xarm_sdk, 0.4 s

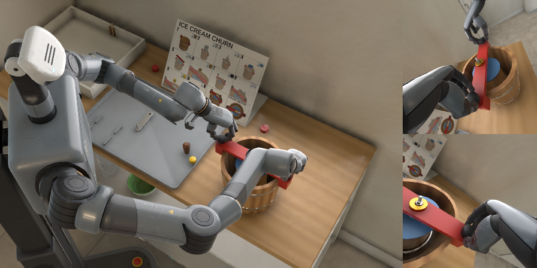R 703 -49 231, 0 1 -100, 79 61 0, 22, tips 12 26 123, 25 64 124, 6 64 124, -14 43 56. L 533 135 240, 1 1 -100, -97 24 0, 22, tips 17 -27 123, 25 -66 124, 6 -65 124, -14 -43 56. Base. Camera 260 -834 1572, 12 59 -79, 97 -23 -2
right.set_servo_cartesian([702.8, -49.1, 231.0, 179.8, -0.3, 127.8])
right.set_gripper_position(190)
right.move_thumb(12.4, 25.9, 123.0)
right.move_index(25.1, 64.1, 124.4)
right.move_middle(5.6, 63.6, 123.9)
right.move_ring(-13.5, 42.6, 56.3)
left.set_servo_cartesian([533.0, 135.3, 239.7, -179.7, 0.5, -103.7])
left.set_gripper_position(193)
left.move_thumb(16.7, -27.3, 123.1)
left.move_index(25.2, -65.8, 124.2)
left.move_middle(5.6, -65.4, 124.2)
left.move_ring(-13.5, -42.7, 56.3)
base.move(0.0, 0.0, 0.0)

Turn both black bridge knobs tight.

right.set_servo_cartesian([702.3, -47.0, 233.2, 179.8, -0.3, 133.5])
right.set_gripper_position(213)
right.move_thumb(11.5, 24.8, 123.0)
right.move_index(25.1, 65.4, 124.5)
right.move_middle(5.6, 65.8, 124.0)
right.move_ring(-13.4, 42.6, 56.2)
left.set_servo_cartesian([531.9, 135.1, 238.7, -179.8, 0.2, -98.0])
left.set_gripper_position(216)
left.move_thumb(16.8, -26.2, 123.1)
left.move_index(25.3, -66.9, 124.3)
left.move_middle(5.6, -66.5, 124.2)
left.move_ring(-13.4, -42.2, 56.6)
